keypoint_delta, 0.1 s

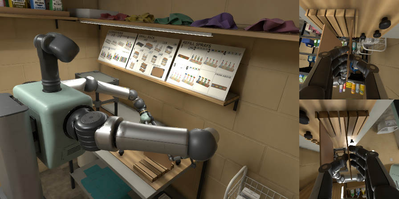R 151 660 899, -67 57 47, -61 -6 -79, 0, tips 0 -9 144, 23 7 147, 0 7 147, -23 7 146. L 69 669 1098, 46 58 -67, 80 5 59, 0, tips 0 7 144, 23 -9 146, 0 -9 146, -23 -8 147. Base. Camera 1619, 2 37 93, 100 -6 0

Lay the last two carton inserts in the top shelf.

R492482499509500511506498514t500511495i500491496m500489495r500491496 L479485510511498507514495504t500488494i500510496m500508496r500510495 B500500500
